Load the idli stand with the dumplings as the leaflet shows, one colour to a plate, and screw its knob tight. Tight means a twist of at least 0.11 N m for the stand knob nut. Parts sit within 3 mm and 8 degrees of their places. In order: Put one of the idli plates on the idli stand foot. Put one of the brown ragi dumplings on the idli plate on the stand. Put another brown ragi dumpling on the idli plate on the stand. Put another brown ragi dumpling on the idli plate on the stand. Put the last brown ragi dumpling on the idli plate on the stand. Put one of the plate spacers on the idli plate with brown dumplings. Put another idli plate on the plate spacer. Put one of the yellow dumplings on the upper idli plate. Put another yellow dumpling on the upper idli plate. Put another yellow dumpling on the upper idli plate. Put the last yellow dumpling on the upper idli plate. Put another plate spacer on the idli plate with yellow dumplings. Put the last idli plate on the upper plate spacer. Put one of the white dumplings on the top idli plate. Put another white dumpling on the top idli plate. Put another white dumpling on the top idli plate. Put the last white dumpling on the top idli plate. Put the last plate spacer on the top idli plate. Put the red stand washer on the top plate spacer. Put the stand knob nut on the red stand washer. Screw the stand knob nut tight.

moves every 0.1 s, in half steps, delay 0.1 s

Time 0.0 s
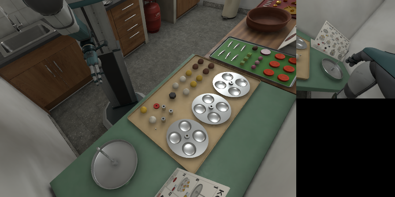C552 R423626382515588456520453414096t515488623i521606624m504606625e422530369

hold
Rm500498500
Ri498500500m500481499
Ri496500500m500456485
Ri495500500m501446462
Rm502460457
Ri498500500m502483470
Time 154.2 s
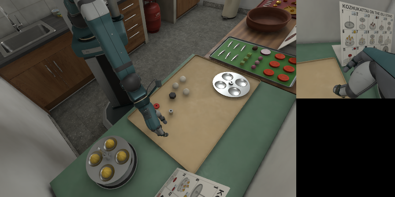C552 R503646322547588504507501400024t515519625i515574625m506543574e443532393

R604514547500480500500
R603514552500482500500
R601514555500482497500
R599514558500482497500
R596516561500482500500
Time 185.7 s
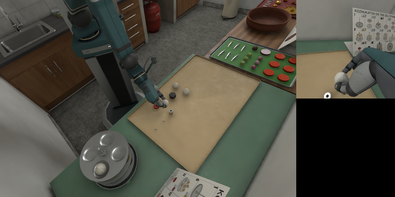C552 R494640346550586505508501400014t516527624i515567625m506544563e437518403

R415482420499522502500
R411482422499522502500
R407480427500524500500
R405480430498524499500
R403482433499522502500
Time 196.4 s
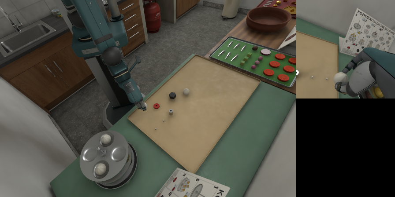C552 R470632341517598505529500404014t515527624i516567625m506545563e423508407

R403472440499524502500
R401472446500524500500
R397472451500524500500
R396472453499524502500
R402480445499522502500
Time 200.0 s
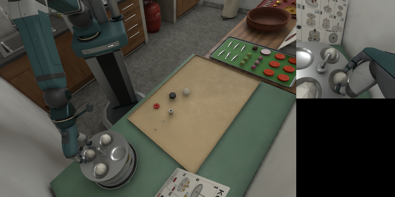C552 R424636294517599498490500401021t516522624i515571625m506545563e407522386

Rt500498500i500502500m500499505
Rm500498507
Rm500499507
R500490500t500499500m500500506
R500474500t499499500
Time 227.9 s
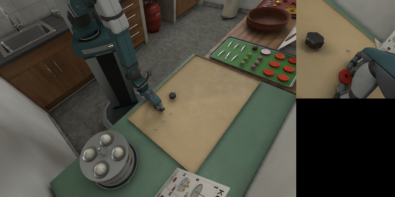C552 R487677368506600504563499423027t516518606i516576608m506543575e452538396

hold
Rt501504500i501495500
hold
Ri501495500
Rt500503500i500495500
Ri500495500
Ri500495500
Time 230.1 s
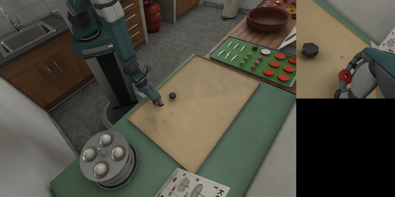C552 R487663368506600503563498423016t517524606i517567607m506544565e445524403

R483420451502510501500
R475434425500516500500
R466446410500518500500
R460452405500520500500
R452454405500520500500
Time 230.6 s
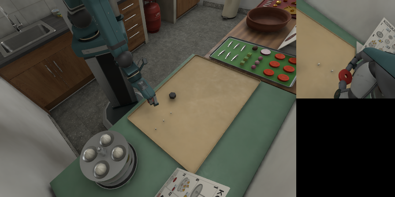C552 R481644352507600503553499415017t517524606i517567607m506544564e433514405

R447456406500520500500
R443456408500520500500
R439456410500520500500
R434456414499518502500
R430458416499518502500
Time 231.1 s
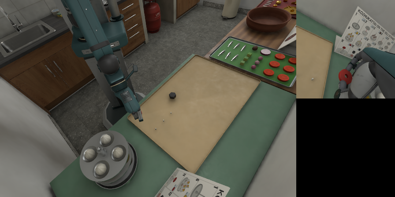C552 R467633328507600502536499407017t517524606i517567607m506544564e423512402

R426458418500520500500
R424460421500520500500
R426464425499518502500
R429472430499516502500
R438484436499514502500
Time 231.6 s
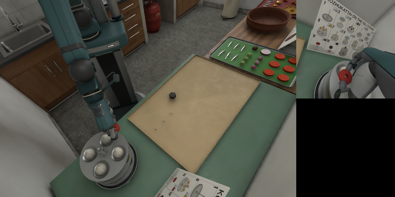C552 R449622307507600501521499402017t517524606i517567607m506544564e415513397

R447496440497512500500
R459504451497508500500
R470508464500506500500
R484506481
hold
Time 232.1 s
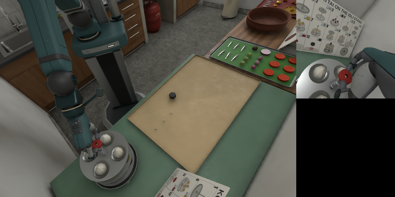C552 R439622295507600500512500401017t517524606i517567607m506544564e412517392

hold
hold
R498508499501506496500
R498516499503510492500
R499520502503508495500
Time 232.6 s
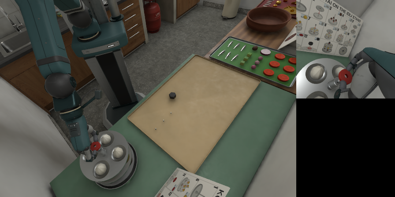C552 R438623294509600500509499400017t517524606i517567607m506544564e412518391

R499520502
R500518500
R500518500
R500518500
R500518500
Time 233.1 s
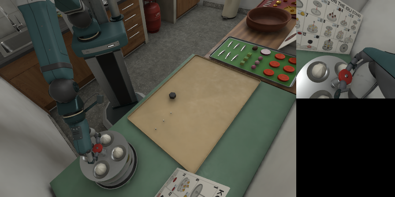C552 R438628294510599501507501400017t517524606i517567607m506544564e413520389

hold
hold
hold
Ri501497499
R500500500t500501500i500499500
Rt500499500i500501500
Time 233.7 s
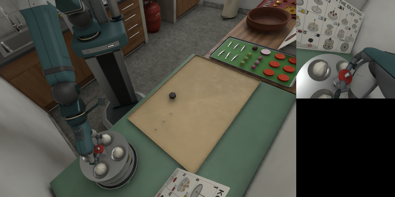C552 R438630294510599501507501400017t517524606i517568608m506544564e413521388

Rt500496501i500503500
Rt499494501i499505499
Rt499491501i499510500m500499504
Rt499495500i499507500m500499507
Rm500499507
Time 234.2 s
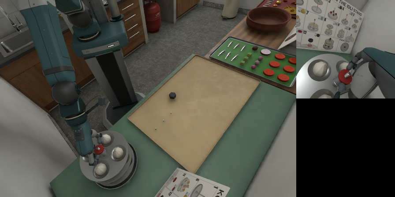C552 R438630294510599501507501400029t516516608i516576608m506544566e413521388

R500498500t500500499m500500506
R500482500
R502464501
R511450508499496502500
R527450517499492502500
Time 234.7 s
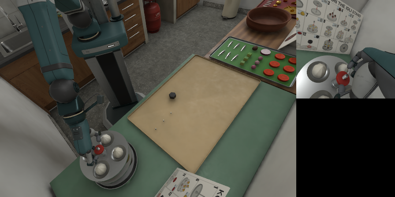C552 R438625295510599501507500400030t516516607i516578608m506543574e413518391

R554476531499484504500
R578506546498476506500
R588528555497472508500
R589536561497470508500
R587538564498470506500
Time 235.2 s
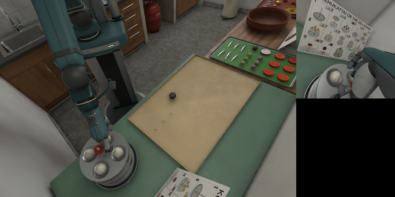C552 R455624305505600501526499404030t516516607i516578608m506543574e420515396

R586538566498472506500
R584538572497470505500
R581538575495470507500
R577538577495470507500
R574540579495470507500
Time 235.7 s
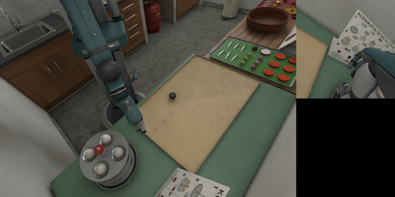C552 R476634323499600498552498414030t516516607i516578608m506543574e430517399

R571540583495470507500
R569538586495470507500
R564540590495468507500
R560540592495468507500
R557540592495468504500
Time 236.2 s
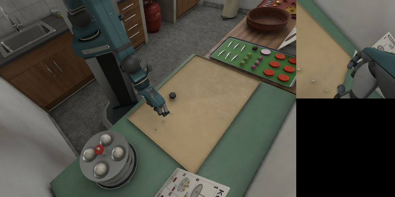C552 R493645344494600492574499433030t516516607i516578608m506543574e441520404

R555542596495468504500
R550542599495468504500
R545540599494468505500
R538540596495468504500
R533536588493472503500
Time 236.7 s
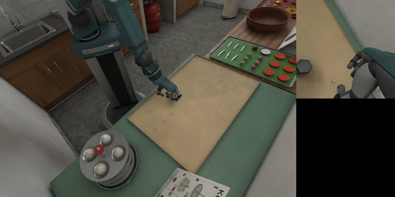C552 R505655369493599484590500457030t516516607i516578608m506543574e452524410

R524528569496478502500
R515518548497484500500
R509510526
R505504511500498500500
hold
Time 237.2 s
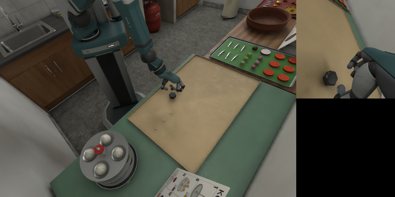C552 R509661381494598480596500471030t516516607i516578608m506543574e457527414

hold
R500512500
R500528500
R500544500
R500550500
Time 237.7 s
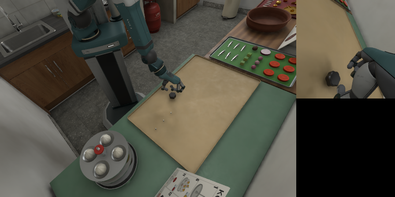C552 R510665381494598480596500471030t516516607i516578608m506543574e459531412

R500546500
R500534500
R499518502
hold
R500500500
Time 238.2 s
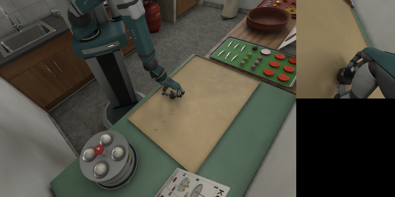C552 R510674382494598480596500471030t516516607i516578608m506543574e463537410

hold
Rt501504500i501495500
Rt501505499
Ri501495500
Rt500504500i500495500
Ri500495500
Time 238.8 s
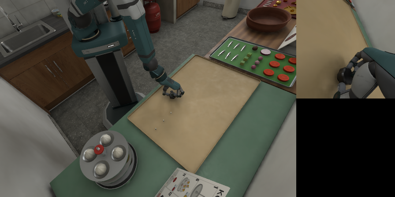C552 R510674381494598480596500471023t517520606i517573608m506543574e463537410

Ri500495500
Rt500499500i500499500
Ri500498499
Rt500502499i500497498m500500497
Rt501505499i501495498
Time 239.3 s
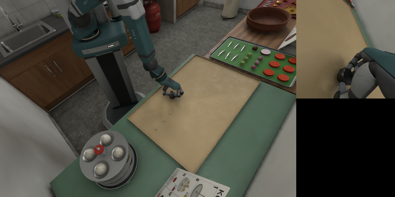C552 R510674381494598480596500471020t516521607i517568607m506543573e463537410

Rm500500497
Rt501506499i501494499m500500497
R500496500m500500497
R500480500t500505498i501493498m500500497
R500462500m500500497
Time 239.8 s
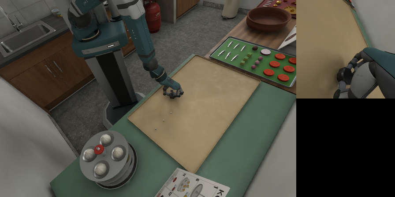C552 R510672381494598480596500471018t517523607i517568608m506543568e462536410

R500436500
R498418499m500500497
R495408489500502500500
R491412474502506501500
R481426447502512501500m500501498
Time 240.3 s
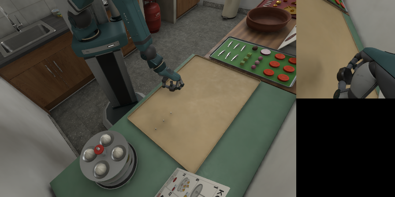C552 R509652379494598480595500469018t517523607i517569608m506543564e452520416

R470442422500518500500
R461456406500520500500
R455462401500522500500
R448464401500522500500
R442464402499522502500
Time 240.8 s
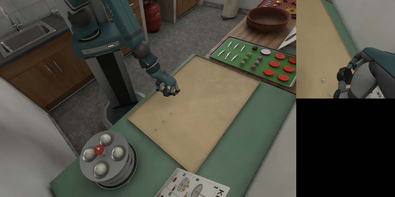C552 R499640357490598482588500452018t517523607i517569608m506544563e441515411

R438466404499522502500
R436468408500522500500
R432466410500522500500
R427466413499520502500
R423466415499520502500
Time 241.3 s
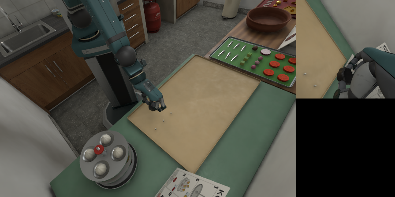C552 R482631333487598485577500436018t517523607i517569608m506544563e431513405

R420466419500520500500
R417468424500522500500
R413468426498520499500
R411468429497520500500
R408468432499520502500
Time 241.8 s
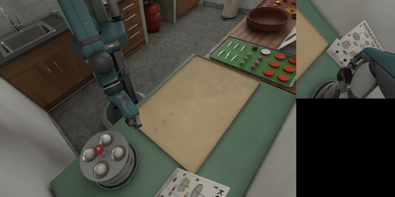C552 R461622314484598487563500423018t517523607i517569608m506544563e421512401

R410472436500520500500
R417478441500518500500
R427490443499514502500
R440500447499512502500
R454506457500510500500
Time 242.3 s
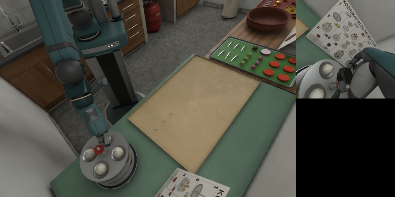C552 R442618299482598490551500414018t517523607i517569608m506544563e414514396

R467506467500506500500
R481504482
R492502494
Rt498504498m500501500
R497500500500500500500
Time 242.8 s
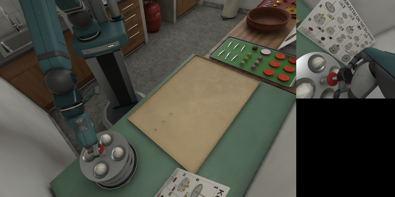C552 R437619294482598490548501412018t517523607i517569608m506545562e413516393

R498500499
R501508498
R501516498
R500518500
R500514500
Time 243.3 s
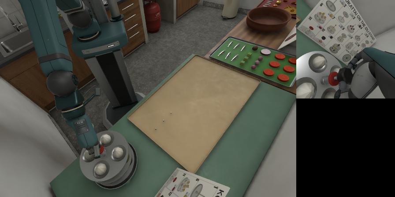C552 R437622294481598491548501412019t516523607i517569608m506545563e413517392

R500512500
R500512500
R500508500
hold
hold
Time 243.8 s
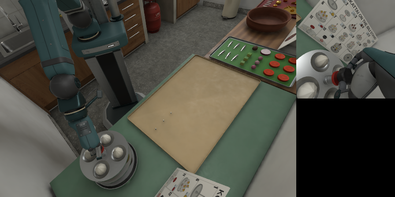C552 R437624294482598490548500412019t517523607i517569608m506545563e414518391

Rt500502499i501496498
Rt500499500i500499500
Rt500498500i500502500
Rt499496500i499504500
Rt498492501i499509500m500499503
Rt499493500m500499506
Rt500497500
Rt501501499i500501499m500500506
